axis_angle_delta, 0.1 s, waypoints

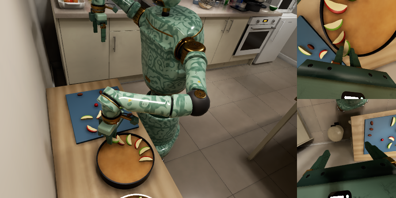R 407 -163 271, 0 0 -100, 0 100 0, 110. L 548 361 77, -1 0 -100, 78 63 -1, 20. Base. Camera 730 792 704, -46 -60 -65, -85 50 14

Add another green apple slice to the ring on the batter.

right position: 0.0 0.0 0.0
left position: 0.8 0.5 -1.0; rotation: 0.03 -0.99 -0.16 1.1; gripper: 1.8
base: 0.0 0.0 0.0
